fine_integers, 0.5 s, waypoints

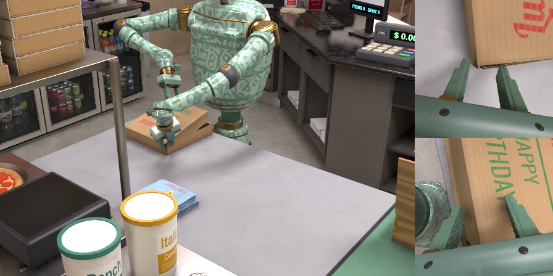R 303 -74 964, 25 54 -80, 95 2 31, 55. L 538 143 905, -34 -32 -88, -93 28 25, 36. Base. Camera 1730 1556 1810, -64 -64 -43, -70 71 -1
30337,-7375,96418,-18763,-21061,-8969,5541,53764,14305,90533,16428,-20876,646,3611,0,0,0

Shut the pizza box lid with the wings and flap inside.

30179,-7473,95964,-18658,-21117,-8955,4578,53754,14264,90109,16482,-20915,652,3576,-1,-2,0
